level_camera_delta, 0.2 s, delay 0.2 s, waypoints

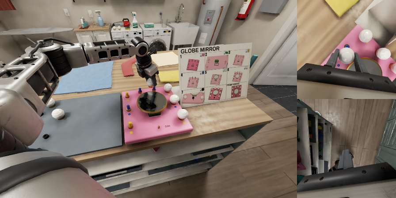R 462 338 -67, 15 98 10, 53 0 -85, 0. L 15 347 511, 25 94 23, 66 0 -75, 45. Base. Head 28 43. Camera 1350, 0 68 73, 100 0 0

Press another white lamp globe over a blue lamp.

R500500500 L515503511501499500490 B500500500
